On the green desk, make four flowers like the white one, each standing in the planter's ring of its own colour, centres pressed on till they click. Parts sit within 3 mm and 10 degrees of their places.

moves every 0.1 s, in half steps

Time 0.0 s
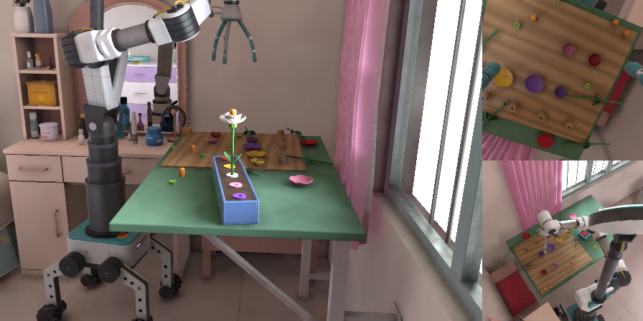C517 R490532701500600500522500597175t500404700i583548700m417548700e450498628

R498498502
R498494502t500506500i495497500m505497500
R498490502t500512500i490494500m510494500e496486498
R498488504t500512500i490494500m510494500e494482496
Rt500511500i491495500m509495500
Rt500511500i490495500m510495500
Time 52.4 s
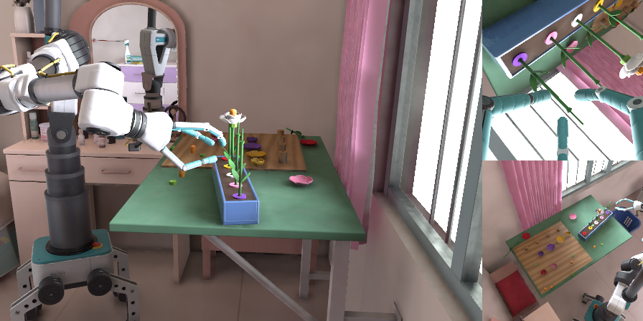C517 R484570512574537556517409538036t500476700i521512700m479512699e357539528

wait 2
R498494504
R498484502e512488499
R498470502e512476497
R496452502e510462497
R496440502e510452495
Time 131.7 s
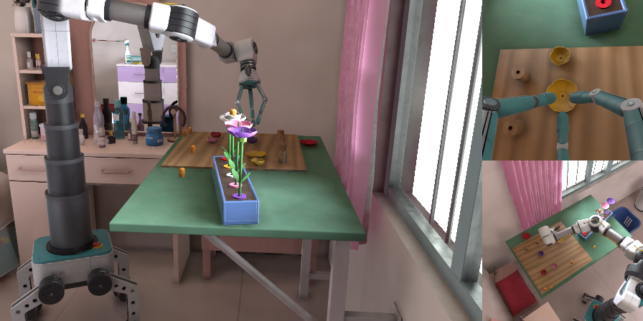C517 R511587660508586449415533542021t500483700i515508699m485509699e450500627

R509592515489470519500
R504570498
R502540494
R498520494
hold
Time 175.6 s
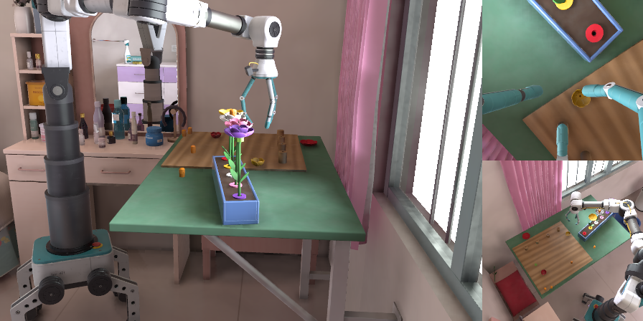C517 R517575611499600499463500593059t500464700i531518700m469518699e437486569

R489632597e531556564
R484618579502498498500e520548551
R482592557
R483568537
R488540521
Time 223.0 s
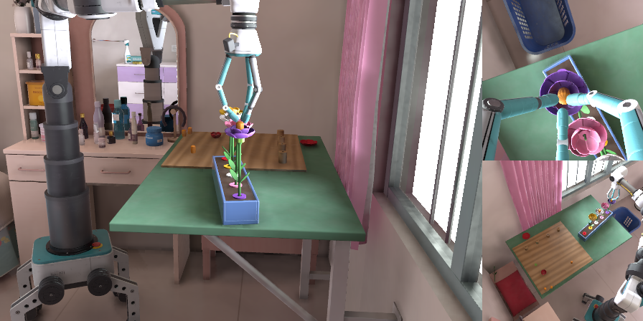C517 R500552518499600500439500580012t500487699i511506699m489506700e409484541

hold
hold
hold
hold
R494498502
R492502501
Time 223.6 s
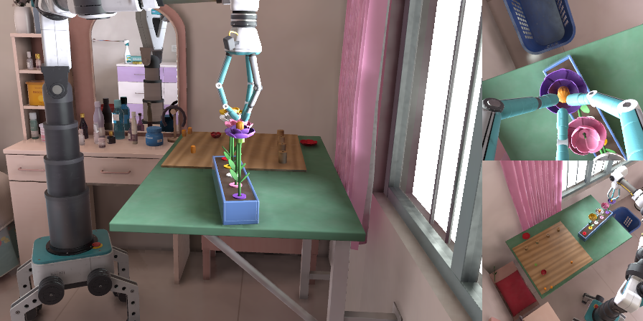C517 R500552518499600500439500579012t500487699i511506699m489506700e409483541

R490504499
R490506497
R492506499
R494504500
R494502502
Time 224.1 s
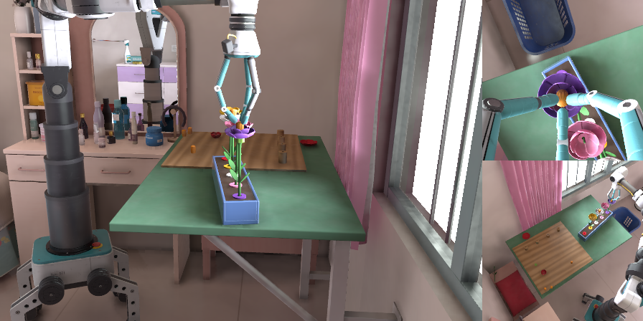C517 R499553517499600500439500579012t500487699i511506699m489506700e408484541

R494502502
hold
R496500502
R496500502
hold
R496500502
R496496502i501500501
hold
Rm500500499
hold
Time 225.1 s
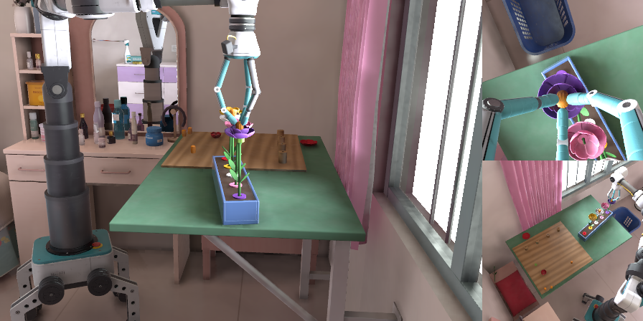C517 R499554517499600500439500580012t500487699i511507700m490506699e408484540

hold
Ri500499500
R496498502
R496498504
R498498506i499499500
R499498508t500501501
R499498510
R499498508
hold
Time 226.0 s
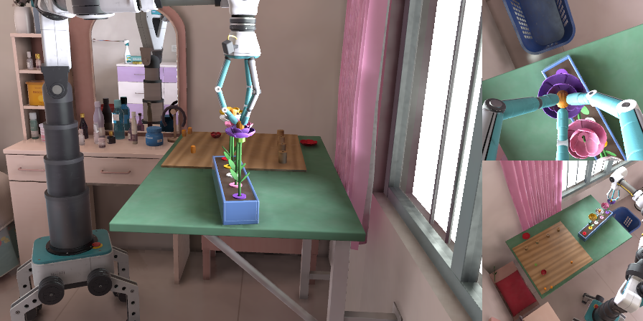C517 R499554518499600499439500579012t500488700i511506700m490506699e409484541

hold
Rt500500499
Ri499500499
R496498502
hold
hold
R496496502i500499500
hold
R496494502
hold
hold
R496494502
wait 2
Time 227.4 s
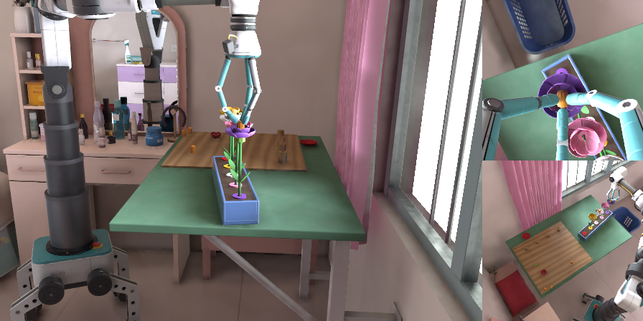C517 R499553518499600500439500579012t500488699i511506699m490506699e409484541

hold
R496494502
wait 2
R496492502
R496490502
R496488502
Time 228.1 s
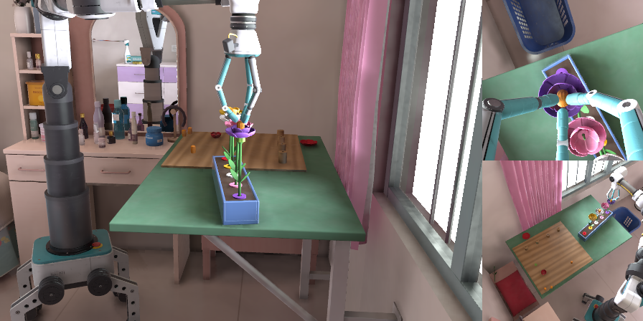C517 R500553518499600500439500579012t500488699i511506699m490506699e409484541

R496488502
hold
hold
hold
hold
R494476504
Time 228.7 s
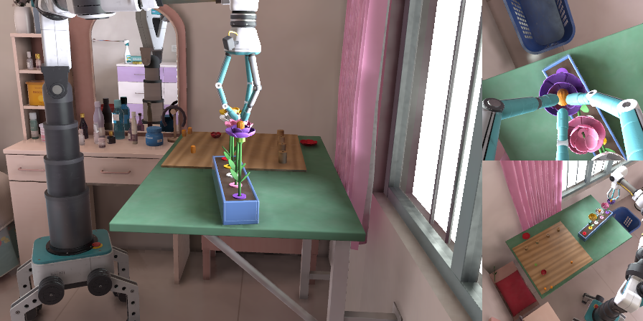C517 R500552518499600500439500579012t500488699i511506699m490506699e409483541

R493454513
R485432539500502498500
R475422572
R464432613500506500500
R454448644500506500500t500497500i503502500m497502500
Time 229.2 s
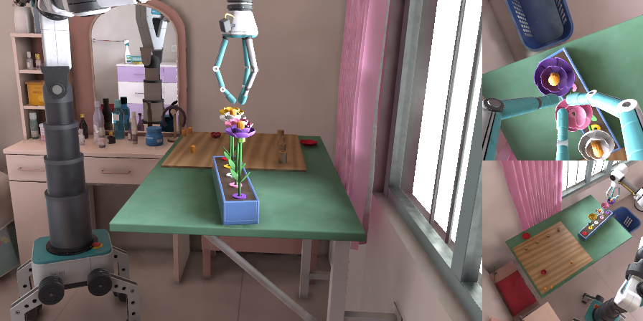C517 R497541527500600499440501580012t500488699i511506699m490506699e405481538

R448470664502508500500t500491500i508505500m492505500
R445488673502508500500t500491500
R443502677502508502500
R443512679502508502500
R443520679502508502500
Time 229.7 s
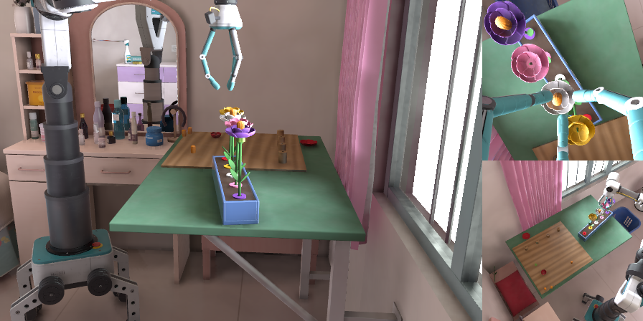C517 R488539558501600499445501583030t500478699i519511699m482511699e399480535

R443524679502508502500
R443528677502508502500
R445530675502508502500
R445534675502510500500e544514525
R445536673502508500500e553514532
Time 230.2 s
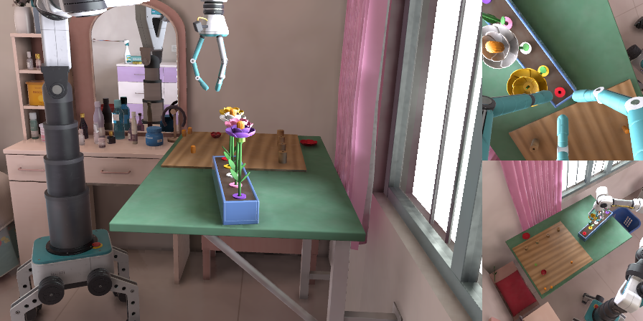C517 R478544592500600499449501586030t500478699i519511699m482511699e405483538

R445538673502508500500
R445540673502508500500
R445542673502508502500
R445544673502508500500
R444546671502508500500
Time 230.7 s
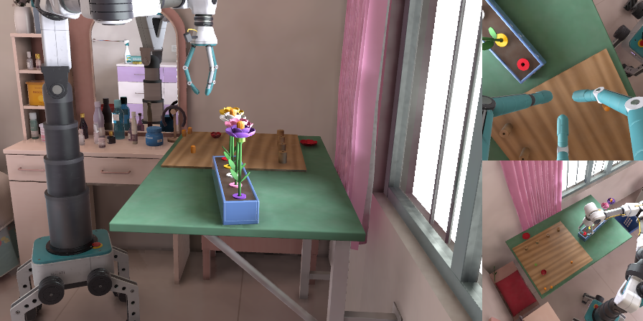C517 R469552625500600499454501589030t500478699i519511699m482511699e419487549

R444548671502508500500e581540590
R446548670502508500500e580542600
R446550670502508500500e576546611
R446552670502508500500e571550619
R446554668502508500500e566550631
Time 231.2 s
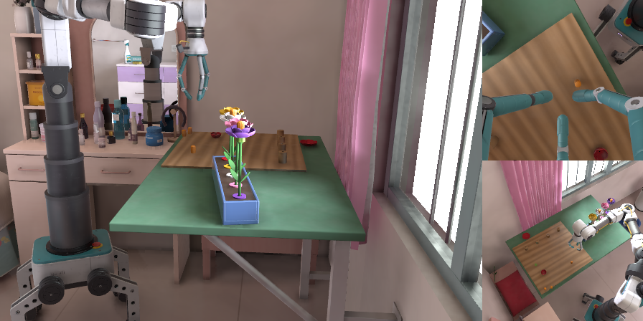C517 R459562658500600500459501591030t500478699i519511699m482511699e436496570

R448556668502508500500
R448556668502508500500
R448558668502508500500
R448562666502508498500
R448564664502506498500
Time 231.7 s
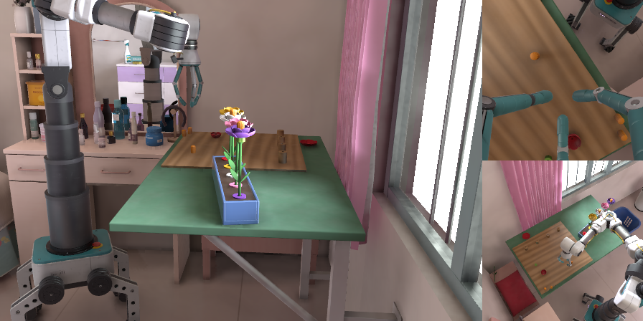C517 R451573687500600500464500593030t500478699i519511699m482511699e446506599

R448566664502506498500
R450570662502506500500
R453574656502508500500e485542648
R460572641e478538632
R465570619502506498500
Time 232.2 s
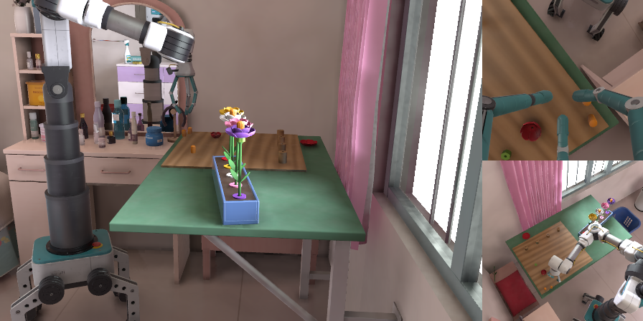C517 R442588720499600500468500595030t500478699i519511699m482511699e445516629

R474558588
R482548561
R491528535
R493516517
hold
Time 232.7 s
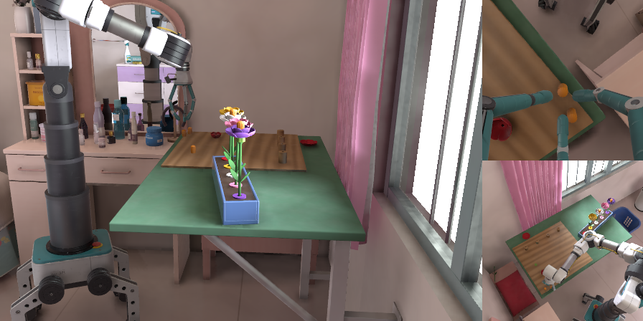C517 R439596732500600500470500595030t500478699i519511699m482511699e441520641

R498500502
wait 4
R500498500
hold
hold
hold
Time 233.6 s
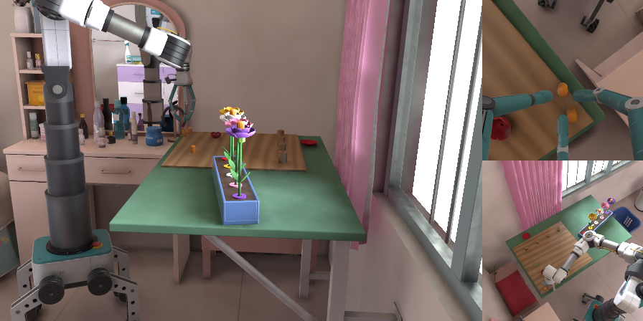C517 R439597733500600501470500595030t500478699i519511699m482511699e441520640

hold
R498518498
R498536498498500500500
R496554498
R496558500t500502500i498499500m501499500
R496554500t500503499i496498499m504498499
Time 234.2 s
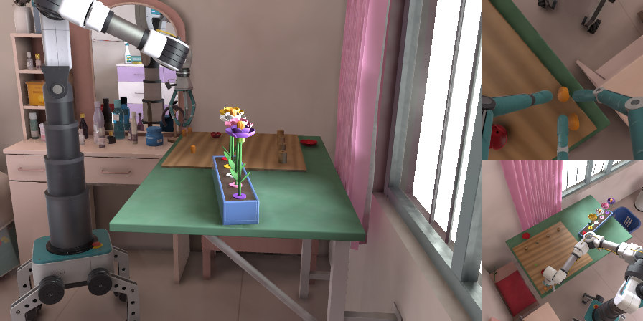C517 R439603732500600500470500595030t500479699i519511699m482511699e440523641

R498544498t500502500i499499500m501499500
R498528500t500503499i497498499m503498499
Rt500506499i492496498m507496498
Rt500499501i501501501m499500501
Rt500499501i501501501m499501501
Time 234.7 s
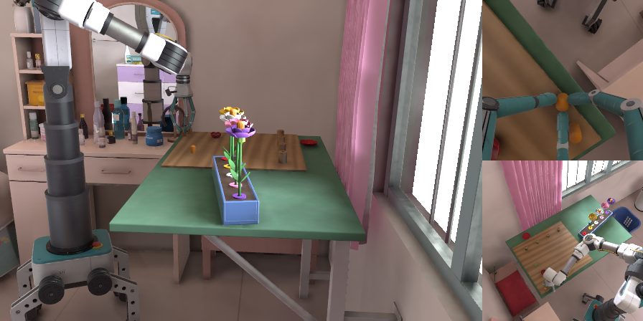C517 R439609732500600500470500595017t500484698i512507698m487507698e438526641

Rt500502501m497502502
hold
R498498500t500505500
Rt500501500i498499500m502498500
Rt500505498i492495498m508495497
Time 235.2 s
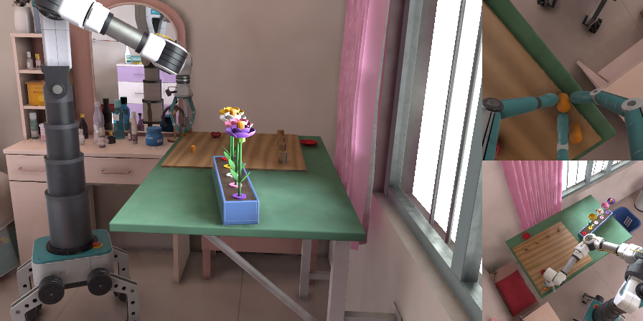C517 R439610732500600500470500595020t500487699i515509699m484509700e438526641

Rt500502500i497498500m504497500
Rt500499500i501500500m500501500
Rt500503499i496498499m504498499
Rt500507497i490495496m510495496
Rt500510497i486492495m514492495
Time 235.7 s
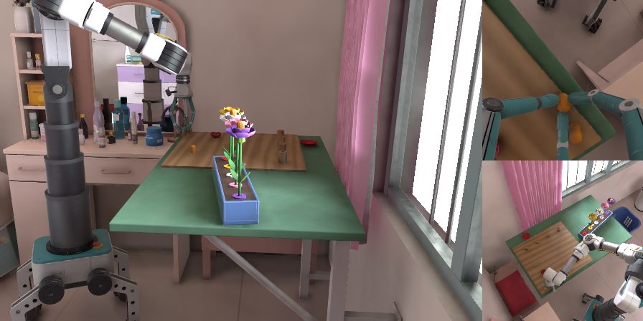C517 R439610732500600500470500595014t500488698i512507699m487507699e438526641

Rt500509497
hold
Ri488494495
hold
hold
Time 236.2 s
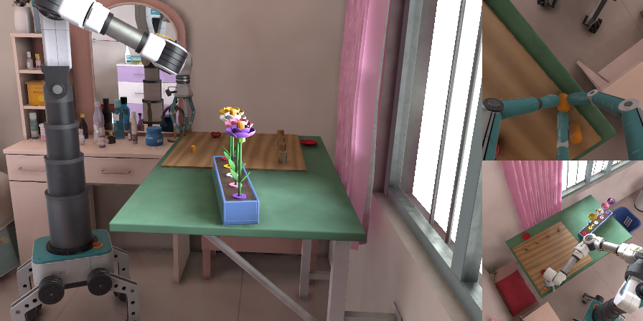C517 R439610732500600500470500595013t500489698i512506699m488507699e438526641

R498478500
R498456498
R507424479
R513406453e532454447
R526394418500498500500
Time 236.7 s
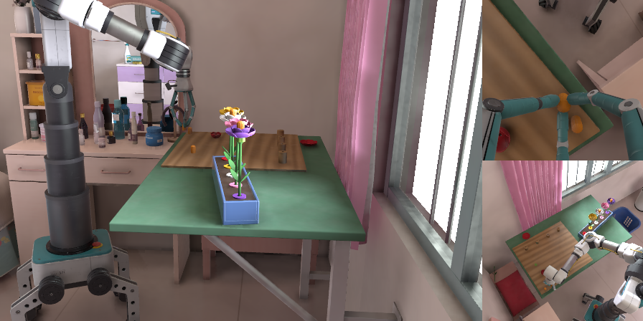C517 R440601730500600500470500595012t500489698i512506698m488507699e441522638

R536392389
R542398367500496502500
R545406354
R549412348500496502500
R549416346
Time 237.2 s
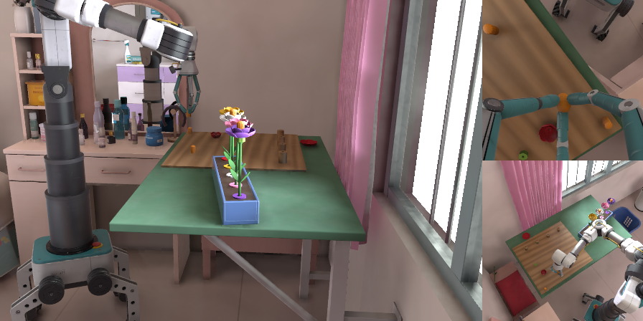C517 R448582705500600501468499595012t500489698i512506698m488507699e446512613

R549422344498496500500
R550424342498496500500e479438349
R550428340
R550430340500496500500
R550434338
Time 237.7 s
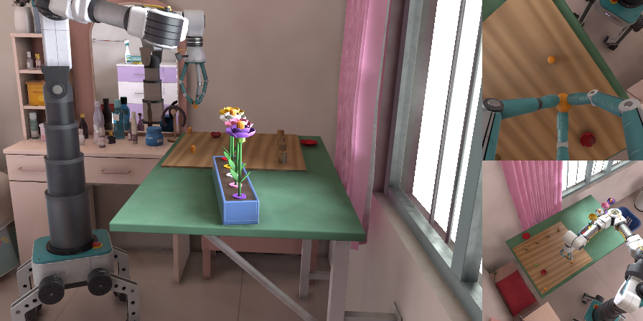C517 R458568675500600502466499594012t500489698i512506698m488507699e442501584

R550436338500496502500
R552438336
R552440338498496500500
R550442336498496500500
R550444334
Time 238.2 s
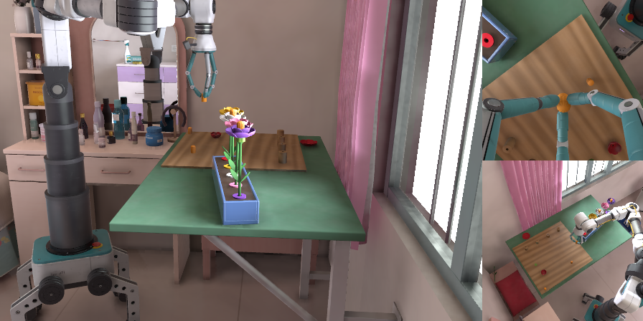C517 R468557643500600502464498593012t500489698i512506698m488507699e429492560

R552446334500496500500e417456408
R552450332e420456420
R552452334500496500500
R550456332500496500500
R550458330
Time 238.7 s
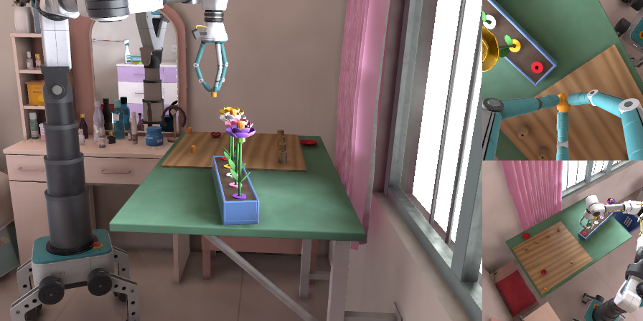C517 R479548611499600503461497592012t500489698i512506698m488507699e414485545

R550462330500496500500
R549464328
R549470328500496500500
R549478326
R547486326500496498500
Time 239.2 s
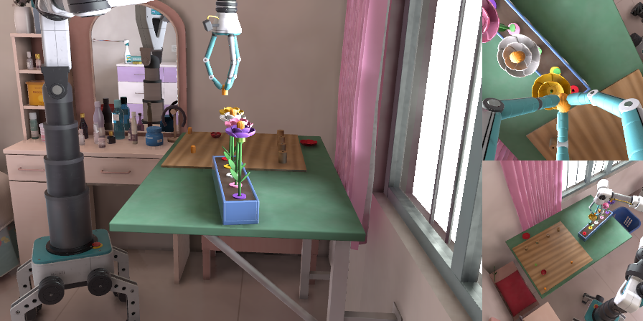C517 R488542581499600504459496591012t500489698i512506698m488507699e406482539

R545498326
R542510332498496498500
R533530351
R523544376
R512550413
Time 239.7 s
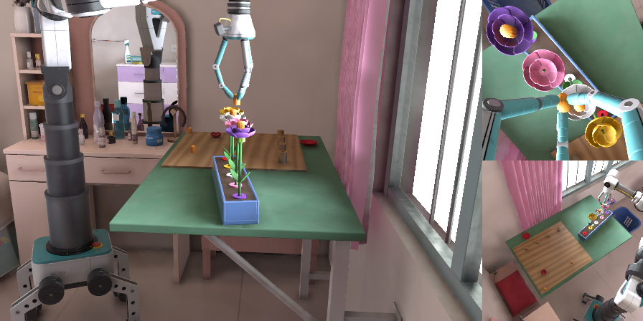C517 R497545547499600504457496590012t500489698i512506698m488507699e405483539

R502546446
R498532474
hold
hold
hold
